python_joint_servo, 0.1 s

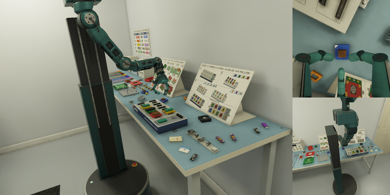R joints -94 27 63 -40 -98 -80, 121 434 60, 0 0 -100, -99 15 0, 41, tips 0 -29 137, 25 14 136, -25 14 136. Torso joints 833. Base. Camera 1310 -232 509, -87 38 -32, 44 89 -11
arm.servo_j([-1.640, 0.463, 1.101, -0.690, -1.702, -1.400])
arm.gripper.move(0.041)
arm.move_thumb(0.000, -0.029, 0.137)
arm.move_index(0.025, 0.014, 0.136)
arm.move_middle(-0.025, 0.014, 0.136)
torso.move(0.833)
base.move(0.000, 0.000, 0.000)

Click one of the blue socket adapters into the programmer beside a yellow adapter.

arm.servo_j([-1.638, 0.468, 1.037, -0.685, -1.655, -1.363])
arm.move_thumb(0.000, -0.029, 0.136)
